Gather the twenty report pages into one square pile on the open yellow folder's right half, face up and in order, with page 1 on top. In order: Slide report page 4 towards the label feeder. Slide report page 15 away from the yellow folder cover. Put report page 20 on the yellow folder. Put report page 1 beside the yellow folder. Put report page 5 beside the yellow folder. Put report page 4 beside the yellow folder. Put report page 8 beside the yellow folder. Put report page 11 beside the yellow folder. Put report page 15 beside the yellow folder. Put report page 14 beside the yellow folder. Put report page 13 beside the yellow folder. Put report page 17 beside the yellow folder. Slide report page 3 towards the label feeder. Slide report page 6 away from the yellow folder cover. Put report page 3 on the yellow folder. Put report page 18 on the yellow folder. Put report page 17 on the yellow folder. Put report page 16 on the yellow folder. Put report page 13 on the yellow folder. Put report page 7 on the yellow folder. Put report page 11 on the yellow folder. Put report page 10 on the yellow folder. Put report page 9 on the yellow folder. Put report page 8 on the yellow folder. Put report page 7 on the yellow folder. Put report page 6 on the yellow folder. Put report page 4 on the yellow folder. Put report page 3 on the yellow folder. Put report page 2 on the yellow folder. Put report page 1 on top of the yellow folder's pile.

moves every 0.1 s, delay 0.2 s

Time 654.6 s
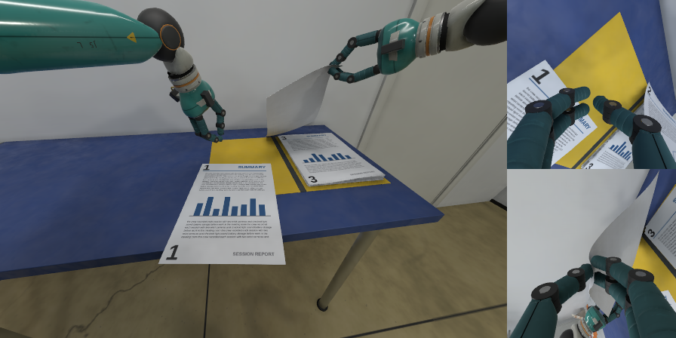C535 R553512373436534569523594475000t500494647i512508648m488507648e621480267 L474550366523591536548458577003t500511645i512490647m488490647e416496286 E500535

R526537473494500494500
R526537475494500494500
R525539478494500494500
R523542480493500494500
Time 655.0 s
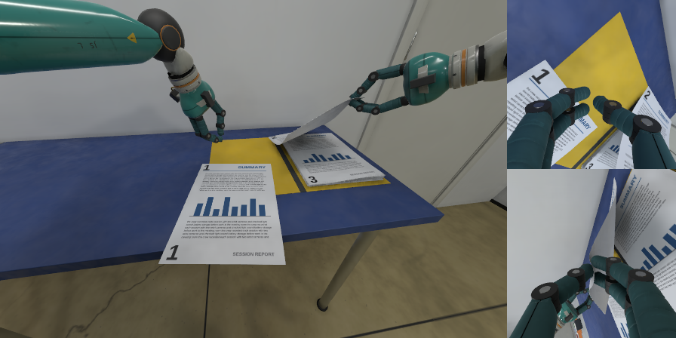C535 R565528361439545565531589467000t500494647i512508648m488507648e628479257 L474551366523591536548458577003t500511645i512490647m488490647e416496286 E500535

R522542482493500494500
R519542485493500494500
R517541488493500493500
R514536491494500494500
